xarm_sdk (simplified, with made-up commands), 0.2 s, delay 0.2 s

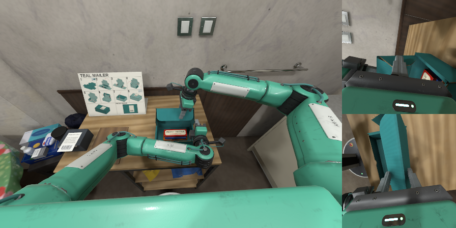R 544 -80 191, 0 21 -98, 100 -1 0, 45. L 506 -164 158, 98 -9 -19, -18 2 -98, 0. Base. Camera 134 -6 646, 67 -3 -74, -5 -100 0
right.set_servo_cartesian([544.4, -80.0, 191.5, -179.9, -11.9, 89.3])
right.set_gripper_position(351)
left.set_servo_cartesian([506.4, -163.7, 158.3, -100.7, 0.4, -95.5])
left.set_gripper_position(0)
base.move(0.0, 0.0, 0.0)

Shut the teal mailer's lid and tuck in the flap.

right.set_servo_cartesian([536.5, -79.4, 185.1, -179.9, -12.0, 89.0])
right.set_gripper_position(348)
left.set_servo_cartesian([500.8, -163.2, 151.7, -100.7, 0.4, -95.5])
base.move(-0.1, 0.1, 0.0)
